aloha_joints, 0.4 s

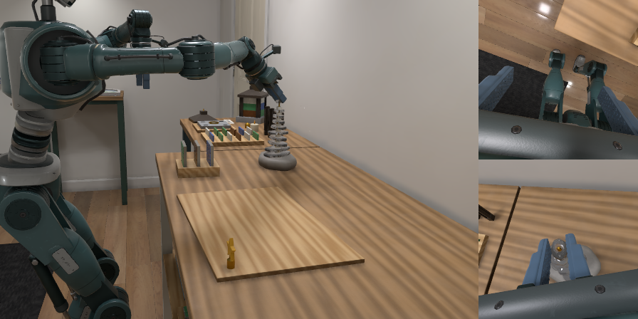R joints 93 26 -88 75 -119 60 46, 690 -102 223, 69 14 -71, 19 -98 0, 21. L joints 102 51 -76 130 -68 103 -97, 309 170 250, 0 0 -100, 0 -100 0, 110. Torso joints 412. Base. Camera 18 -1368 387, 38 89 -25, 92 -39 2
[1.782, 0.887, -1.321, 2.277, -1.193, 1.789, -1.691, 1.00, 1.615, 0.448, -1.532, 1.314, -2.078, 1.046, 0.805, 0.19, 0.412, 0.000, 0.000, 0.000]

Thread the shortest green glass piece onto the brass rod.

[1.782, 0.887, -1.321, 2.277, -1.193, 1.789, -1.691, 1.00, 1.595, 0.450, -1.539, 1.317, -2.098, 1.028, 0.820, 0.00, 0.412, 0.000, 0.000, 0.000]
